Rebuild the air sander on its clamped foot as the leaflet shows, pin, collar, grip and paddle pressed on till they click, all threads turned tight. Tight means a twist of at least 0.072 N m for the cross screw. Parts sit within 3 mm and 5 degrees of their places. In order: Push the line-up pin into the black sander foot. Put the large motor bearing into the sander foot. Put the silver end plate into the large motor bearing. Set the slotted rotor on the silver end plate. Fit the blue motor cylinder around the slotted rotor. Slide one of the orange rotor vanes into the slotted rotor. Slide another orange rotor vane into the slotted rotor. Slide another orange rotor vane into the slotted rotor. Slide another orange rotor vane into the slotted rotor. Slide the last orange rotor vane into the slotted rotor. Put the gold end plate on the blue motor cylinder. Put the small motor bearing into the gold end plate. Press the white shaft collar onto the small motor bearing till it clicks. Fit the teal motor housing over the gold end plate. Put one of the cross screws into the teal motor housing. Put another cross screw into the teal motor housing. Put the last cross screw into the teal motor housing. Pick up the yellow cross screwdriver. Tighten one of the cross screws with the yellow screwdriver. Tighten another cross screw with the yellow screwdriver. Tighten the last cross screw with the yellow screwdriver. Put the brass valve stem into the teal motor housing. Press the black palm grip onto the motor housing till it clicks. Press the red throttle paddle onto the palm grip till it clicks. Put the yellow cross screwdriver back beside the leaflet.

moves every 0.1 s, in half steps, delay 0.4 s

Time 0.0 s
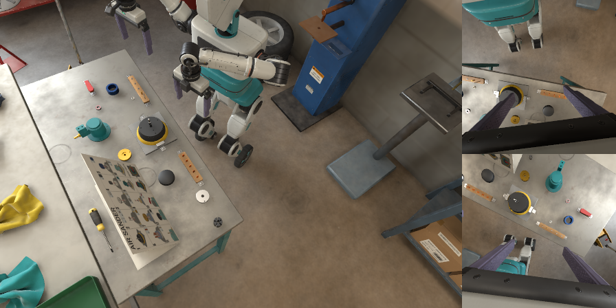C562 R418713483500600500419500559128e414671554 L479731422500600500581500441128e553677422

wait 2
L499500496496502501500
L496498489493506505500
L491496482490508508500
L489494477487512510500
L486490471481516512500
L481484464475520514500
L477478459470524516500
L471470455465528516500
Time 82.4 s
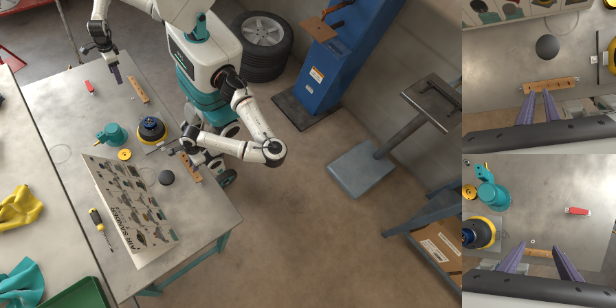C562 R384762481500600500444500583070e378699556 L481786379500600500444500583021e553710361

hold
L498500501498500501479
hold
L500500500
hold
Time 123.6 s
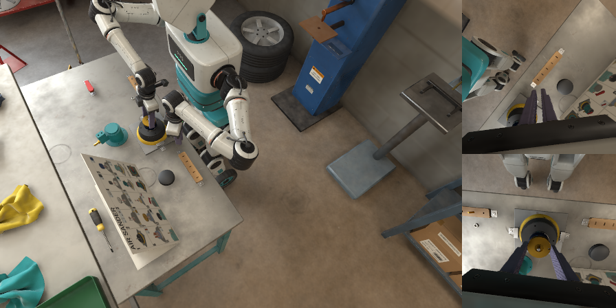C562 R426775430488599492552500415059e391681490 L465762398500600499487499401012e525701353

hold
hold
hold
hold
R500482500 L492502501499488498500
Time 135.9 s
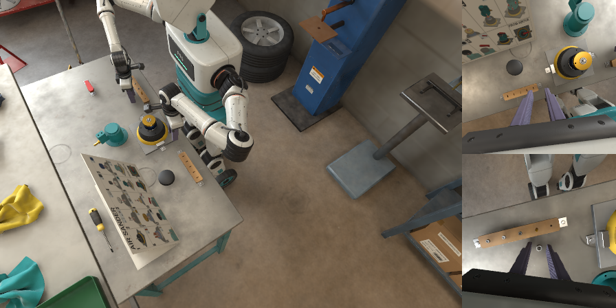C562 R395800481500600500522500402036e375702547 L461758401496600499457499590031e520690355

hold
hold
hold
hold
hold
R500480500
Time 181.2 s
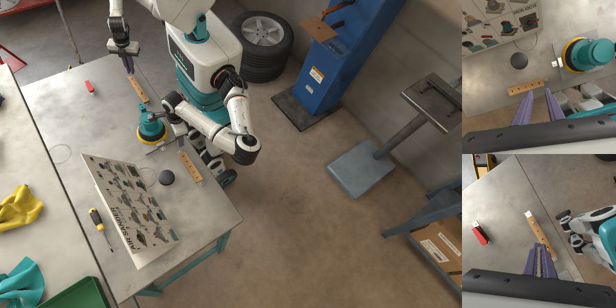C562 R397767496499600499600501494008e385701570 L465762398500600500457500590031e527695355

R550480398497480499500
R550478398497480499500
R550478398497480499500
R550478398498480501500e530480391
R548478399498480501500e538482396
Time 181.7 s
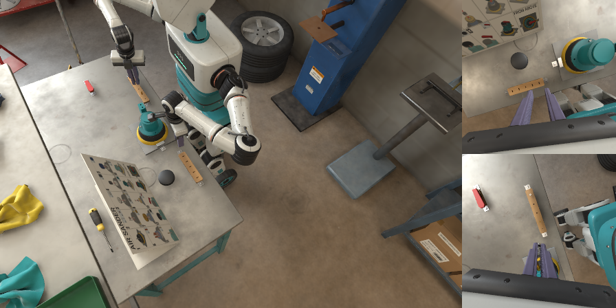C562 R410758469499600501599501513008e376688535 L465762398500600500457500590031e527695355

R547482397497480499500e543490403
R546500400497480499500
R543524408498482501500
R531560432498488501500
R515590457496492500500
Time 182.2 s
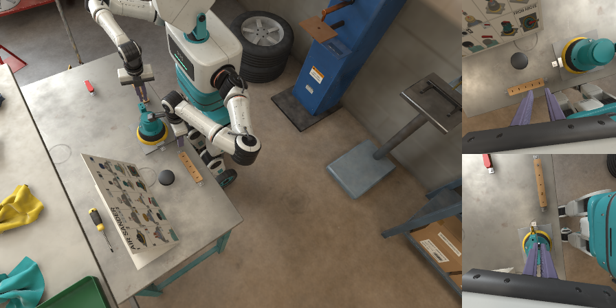C562 R424752441499600501595500531008e383683503 L465762398500600500457500590031e527695355

R503600481
R498592494
R498570501
R498546501
R498522501
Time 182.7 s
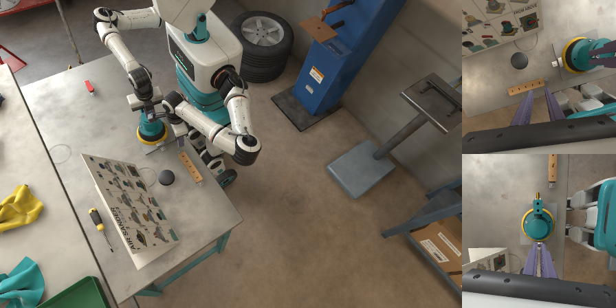C562 R434763420500600501590500545008e393689482 L465762398500600500457500590031e527695355

R498508501
hold
hold
hold
hold
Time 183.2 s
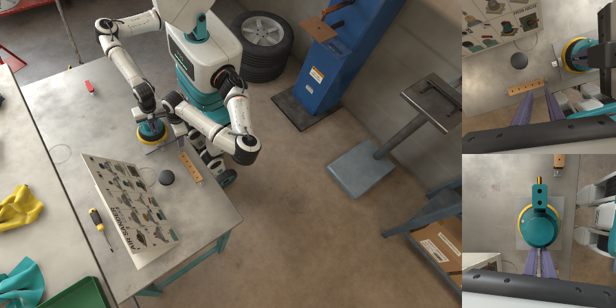C562 R434779420500600500589500545008e392698481 L465762398500600500457500590031e527695355

hold
R502502499
R502506499
R502508499503500501500
R502508499
R500508500500500500500
R498510501
R501510502
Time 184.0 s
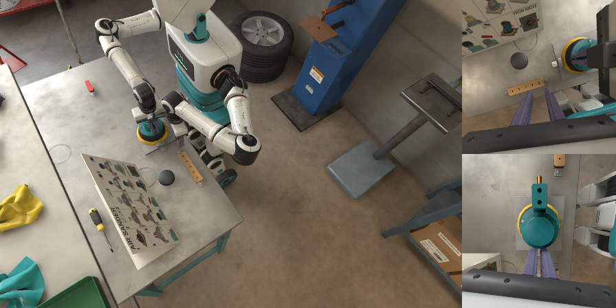C562 R434780420500600499589500545008e392698480 L465762398500600500457500590031e527695355

R501510502
R500508500
hold
R503502501
hold
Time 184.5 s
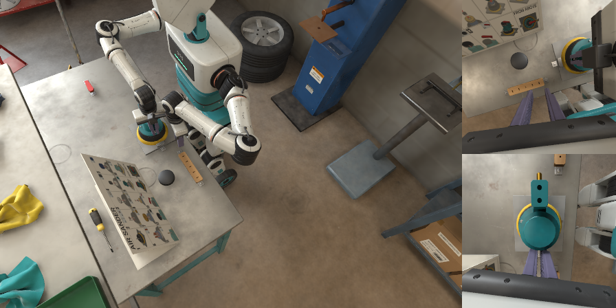C562 R434782420500600500589500545008e392699480 L465762398500600500457500590031e527695355

R500500500
hold
hold
hold
hold
R500500500500500500510
R500500500500500500508
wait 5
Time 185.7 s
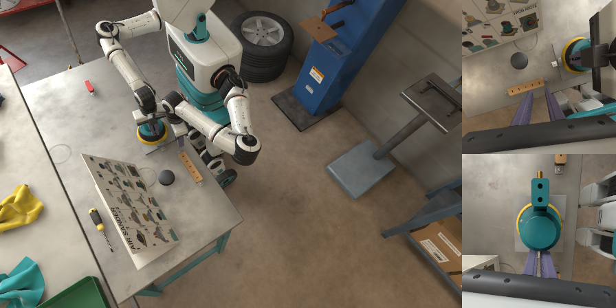C562 R434783419500600500589500545008e392700480 L465762398500600500457500590031e527695355

hold
R502482499
R503458501
R501432502
R499412503
R493402516502494499500
R484404535502486499500
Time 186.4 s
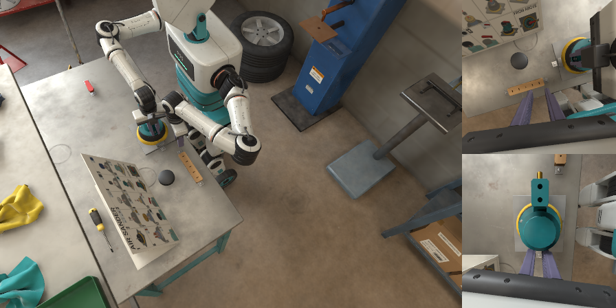C562 R434782419500600500589500545016e392699480 L465762398500600500457500590031e527695355

R469432562500476500500
R458464588500468500503
R452492601502464499500
R451510604502462499500
R451516604502462499500
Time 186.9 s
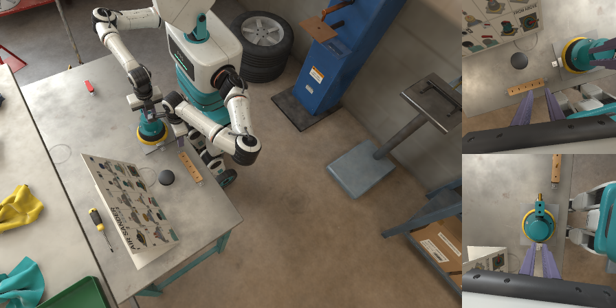C562 R433758423500600500587500549016e391688486 L465762398500600500457500590031e527695355

R449516604502462499500e469520611
R449518604504462500500
R449518604504462500500
R451516604502462499500
R452516605502462499504
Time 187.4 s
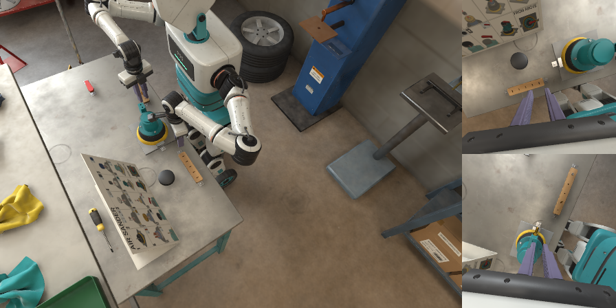C562 R420755450500600499566501575019e378690512 L465762398500600500457500590031e527695355

R452518605503462501500
R449518604503462501500e540530628
R448520602502462499500e555532627
R452528601502464499500e566534616
R458550590503468501500
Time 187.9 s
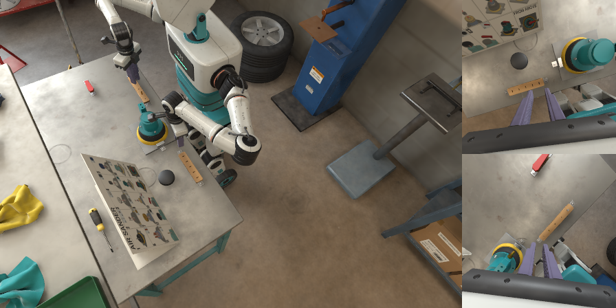C562 R406759478500600499535501594019e376698547 L465762398500600500457500590031e527695355

R466572572503474501500
R478586548503482501500
R488586524
R495568509501498502500
R498544501
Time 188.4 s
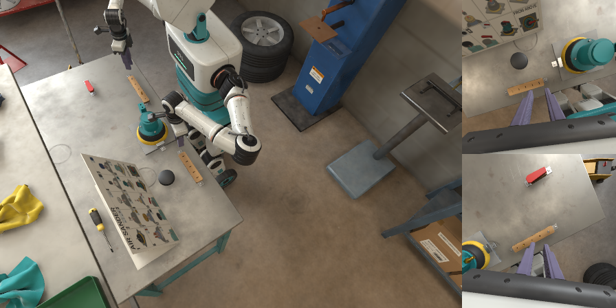C562 R393767505500600499502501600023e392707580 L465762398500600500457500590031e527695355

R500522500
hold
hold
hold
hold
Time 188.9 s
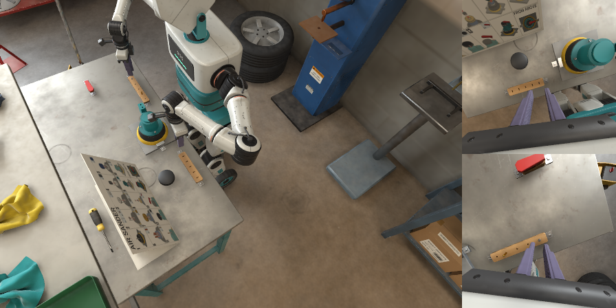C562 R390786512500600500493500600023e397712586 L465762398500600500457500590031e527695355

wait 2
R500520500
R500542500
R500548500
R501540502
R501522502500498500500
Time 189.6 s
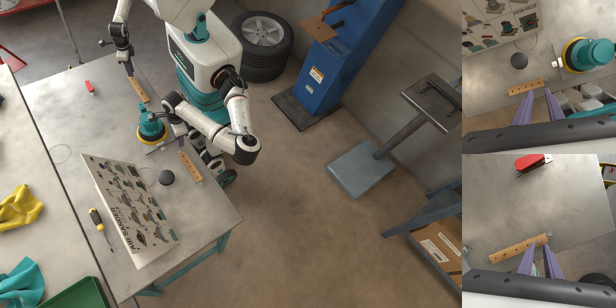C562 R390788512500600500493500600023e397712586 L465762398500600500457500590031e527695355

hold
R500500500
R500500500500500500477
hold
hold
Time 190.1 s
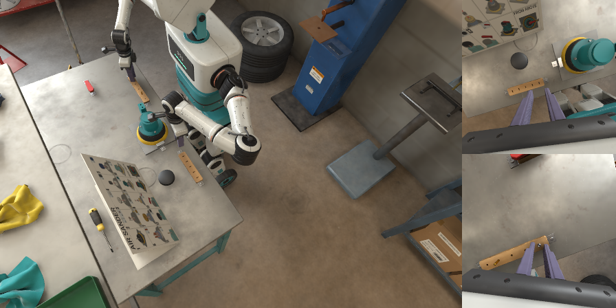C562 R390797512500600500492500600023e396714585 L465762398500600500457500590031e527695355

hold
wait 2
R501482497
R504460494
R515444477500494500500
R526438457500486500500
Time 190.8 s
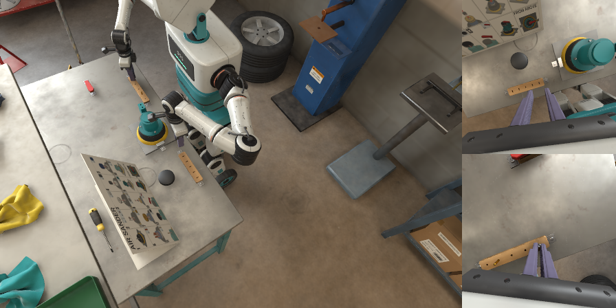C562 R390797512500600500492500600008e396714585 L465762398500600500457500590031e527695355

R541444434502480499500e442484430 Le498500501
R551452417502476499500e427480404
R555456411500474500500e431478387
R557458411499474498500e443472383
R555456411499474498500
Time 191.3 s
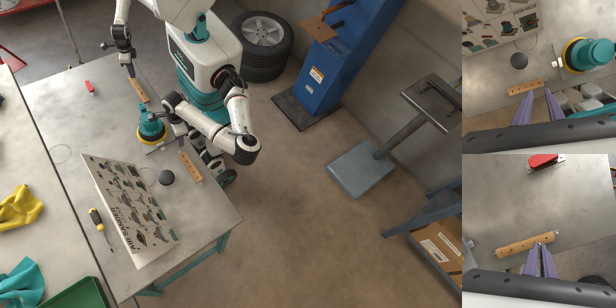C562 R395784505500600500485500599008e393712582 L465762398500600500457500590031e527695355

R555456411499474498500
R555456411497474499500
R556456413497474499500
R556456413499474498500
R555458411499474498500e518466387
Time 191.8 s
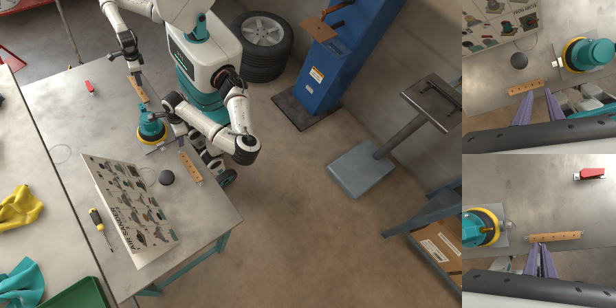C562 R409772481499600501461499592008e376705550 L465762398500600500457500590031e527695355

R556462409497472499500
R555474411497474499500
R548516425497478499500
R535560441498482501500
R519584467498490501500
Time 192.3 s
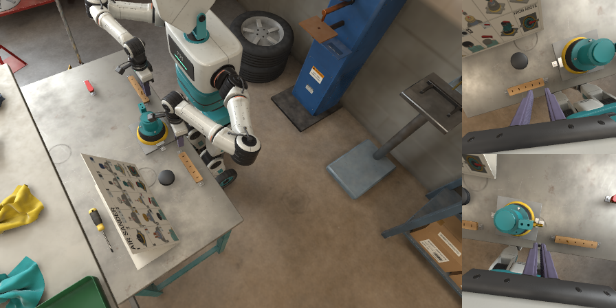C562 R425760456500600501440499580008e375697516 L465762398500600500457500590031e527695355

R506586489497496499500
R500568500
R496546501
R498524501
hold
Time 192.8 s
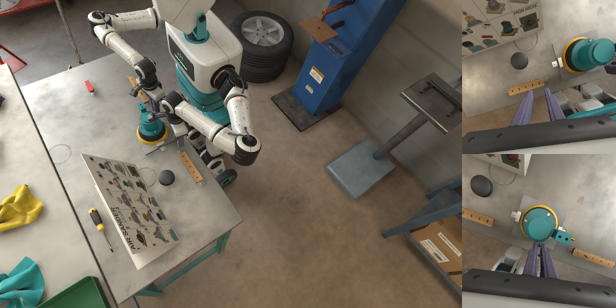C562 R435771441500600501427499569008e382700494 L465762398500600500457500590031e527695355

hold
hold
hold
hold
hold
R501502502
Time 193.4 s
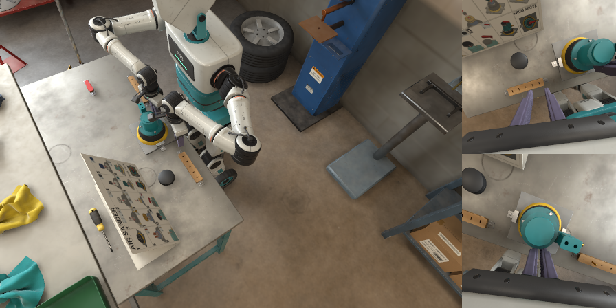C562 R434779441500600500427500569008e382706494 L465762398500600500457500590031e527695355

R501506502
R501510502
R501508502
R503506501
R502508499
R500512500
R500512500
R500508500
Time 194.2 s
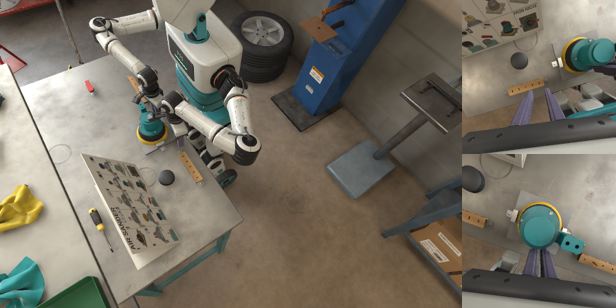C562 R435781441500600500427500569008e382707494 L465762398500600500457500590031e527695355

hold
hold
R501502502500500500510
R501502502500500500508
hold
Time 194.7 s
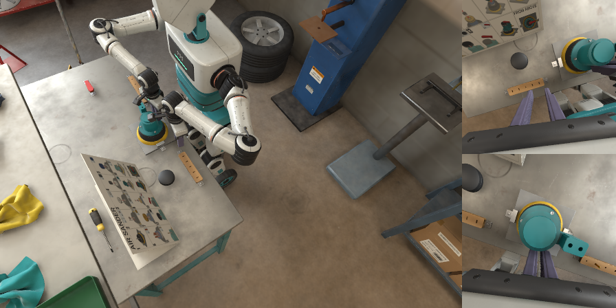C562 R435783441500600500427500569008e382708494 L465762398500600500457500590031e527695355

hold
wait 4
R499478498 L481492501
R499452498 L457482500
R498424501e503454503 L431472500
R495406504e502446510 L412464501
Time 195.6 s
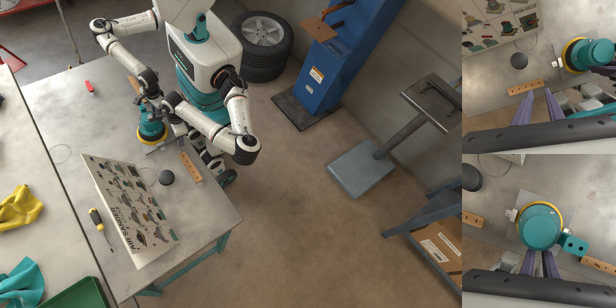C562 R435784441500600500427500569016e382708494 L465762398500600500457500590031e527695355

R474404517e494448533 L406460501
R449418535502500499500 L410462501
R424452552 L430470502
R405486564 L453482501
R398502569 L476492499
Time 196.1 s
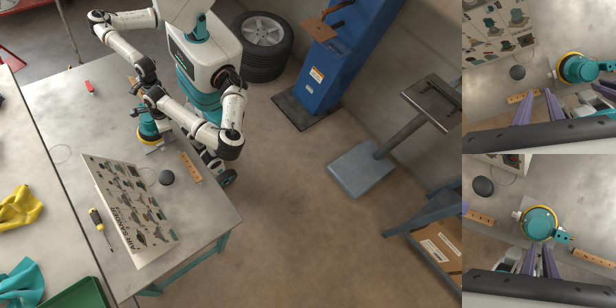C562 R434765442500600500427500569016e382700495 L448755398500600500457500590031e513689356

R398504569
R398504569
R398504569e502512603
R398506569
R404510566
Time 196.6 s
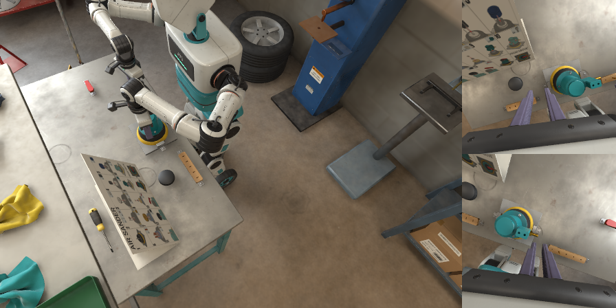C562 R410757458501600500427501569016e375698520 L434749398500600500457500590031e499685360

R429538548
R457566528
R481566512 L500500500
R495548504
R500524500
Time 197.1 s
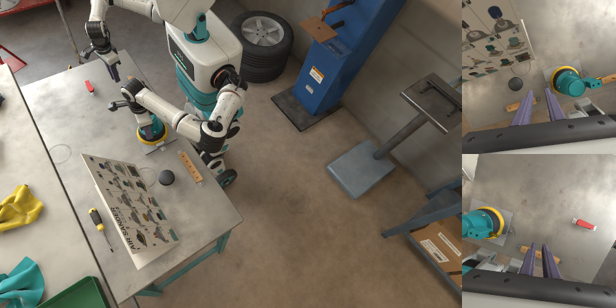C562 R383759476501600500427501569016e375703548 L435749398500600500457500590031e499685359

hold
hold
hold
R500500500 B499500495
B498500487
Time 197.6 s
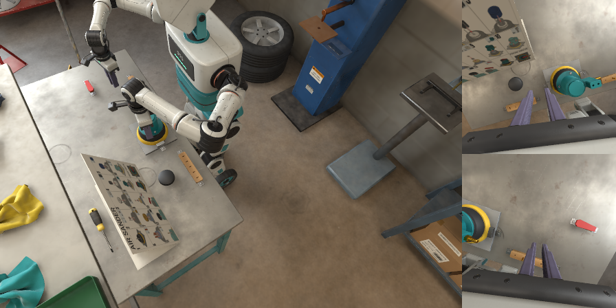C562 R380772479500600500427500569016e376709553 L435749398500600500457500590031e499685359

B497500478
B495500470
R501500502 B493500462
B492500454
R501500502 L499500503 B491501446
B490501440
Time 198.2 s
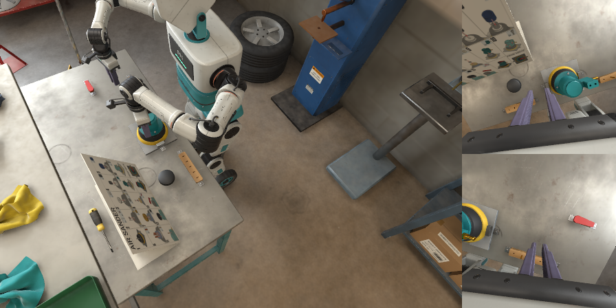C562 R380772483500600500430500571016e380709558 L432749401500600500460500592031e495685360

B490501435
R501500502 B489501430
B488501425
B487500423
B487501421
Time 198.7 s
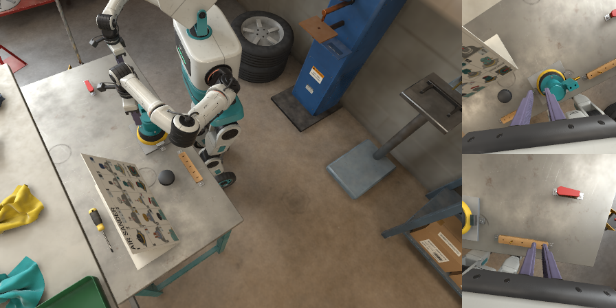C562 R386772507500600500444500583016e399709581 L421750416500600500478500598031e475685364

B487501420
B487501420
B487501421
B488501423
L500498500 B488501426
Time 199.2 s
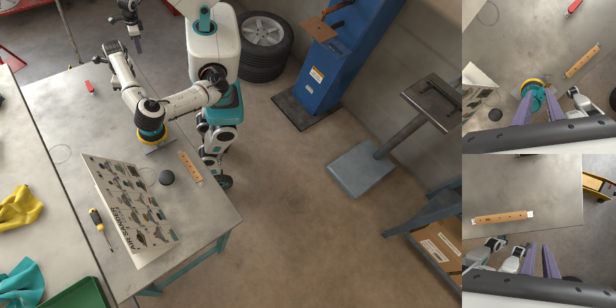C562 R402772541500600500470500596016e436709607 L410750443500600500507500600031e447685378

B489501431
L500500500 B489500436
B490500441
B491500447
L499500498 B493501455
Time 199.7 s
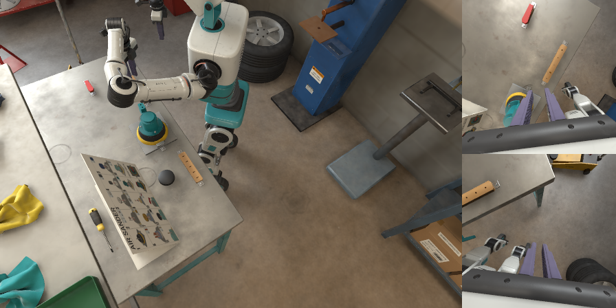C562 R428772569500600500500500600016e481709622 L407749474500600500536500593031e423685400

R497500499 B494501463
B495500471
B497500479
L500500500 B499500488
R497500499 L499500498 B499500496
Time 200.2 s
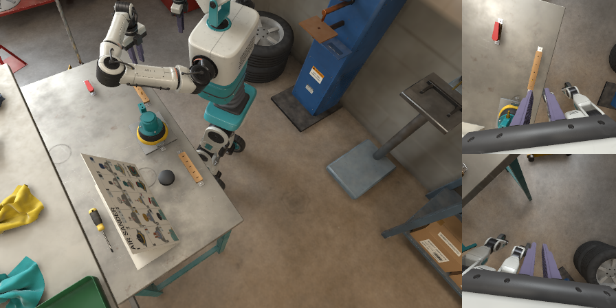C562 R452772584500600500522500598016e515709625 L411749495500600500556500583031e411685420

B497500498
B493500495
R502500499 L502500499 B489500492
B485500489
B481500485
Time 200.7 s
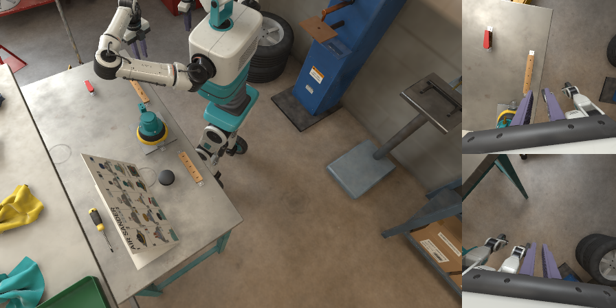C562 R460772587500600500529500596016e525709624 L413749502500600500561500579031e407685427

B477500482
B473501480
B469501477
R502498499 L500500500 B466501474
B462501471
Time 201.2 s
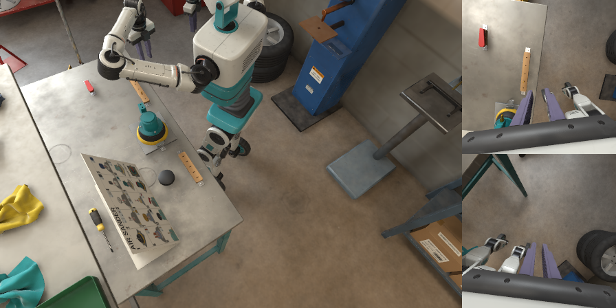C562 R469772586500600500532500595016e536709620 L419750502500600500564500577031e411685427

B459501469
B456501466
B453501464
B449502462
B446502459
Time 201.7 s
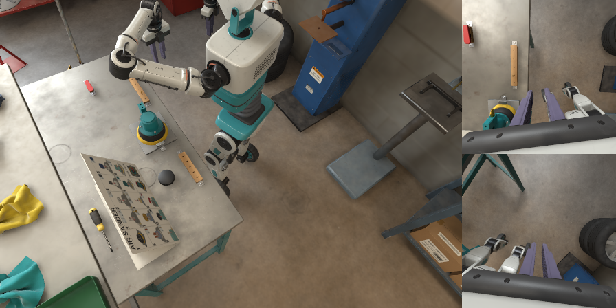C562 R494772581500600500541500591016e563709609 L436750502500600500571500571031e421685429

L502498499 B444502457
B441503455
B439503454
B437503452
R502500499 B435503450
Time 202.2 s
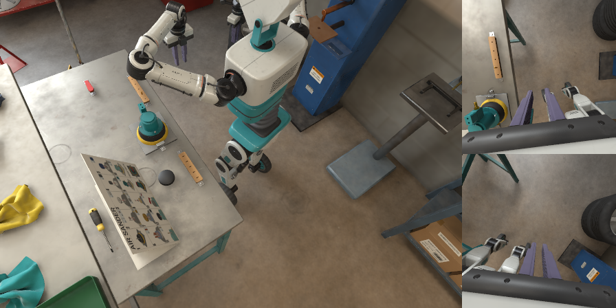C562 R530772569500600500553500585016e603709587 L462750499500600500580500560031e436685429

B433503449
B431503448
B429503447
B428504445
B428504445
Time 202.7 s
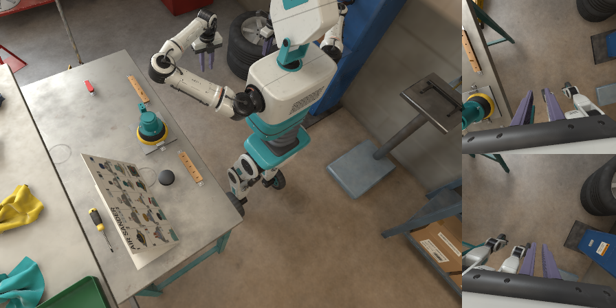C562 R573772546500600500568500574016e648709550 L493749491500600500590500544031e455685426

B427504444
B426504444
L500500500 B426504443
B426504443
B426504444
